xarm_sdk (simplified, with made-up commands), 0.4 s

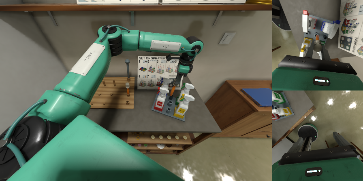R 452 -368 1292, 0 0 -100, 0 -100 0, 110. L 639 28 1119, -1 1 -100, 99 17 0, 27. Base. Head 29 46. Camera 126 37 1489, 61 34 -72, 49 -87 0
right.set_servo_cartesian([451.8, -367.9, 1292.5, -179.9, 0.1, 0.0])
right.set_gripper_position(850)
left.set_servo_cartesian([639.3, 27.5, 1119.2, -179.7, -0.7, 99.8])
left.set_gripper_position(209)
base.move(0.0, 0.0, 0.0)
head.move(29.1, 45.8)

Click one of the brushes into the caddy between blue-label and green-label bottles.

right.set_servo_cartesian([451.7, -367.3, 1292.7, -179.9, 0.2, 0.0])
left.set_servo_cartesian([691.7, 17.2, 1101.0, -179.9, -0.4, 99.8])
left.set_gripper_position(0)
base.move(0.1, 0.0, 0.0)
